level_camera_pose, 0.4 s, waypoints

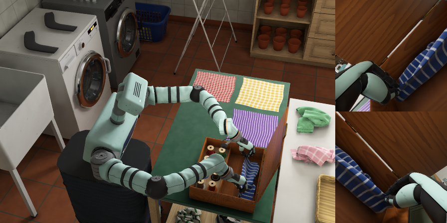R 251 1465 998, 10 99 -3, 95 -11 -31, 0, tips 13 41 103, 17 52 105, 3 47 104. L 313 1476 1195, 10 99 -4, -95 11 30, 0, tips 12 -31 103, 18 -39 104, 5 -43 103. Base. Camera 1550, -4 69 72, 100 5 0
R563866500510599497595489469000t500500500i500500500m500500500 L578869549510599496405511530000t500500500i500500500m500500500 B500500500

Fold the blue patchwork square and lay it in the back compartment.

R558871501505600499595495469000t503522487i499485494m501492497 L574873550505600499405505530000t506468482i495524485m499507496
